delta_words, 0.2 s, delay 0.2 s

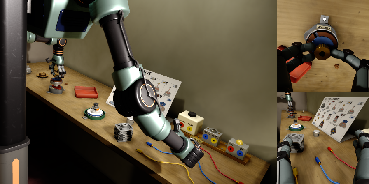R 181 462 923, -34 7 94, 93 -14 34, 126, tips 0 -75 146, 12 74 147, -12 74 147. L -443 503 1458, 0 100 0, -81 0 59, 29, tips 0 24 129, 12 -23 131, -12 -22 130. Base. Camera 599, 6 33 94, 99 -17 0

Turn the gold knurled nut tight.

R right 0 tipaway 0i500500500m500500500 L right 1 cw 2 close 21t500495499i500506499m500508499 B500500500
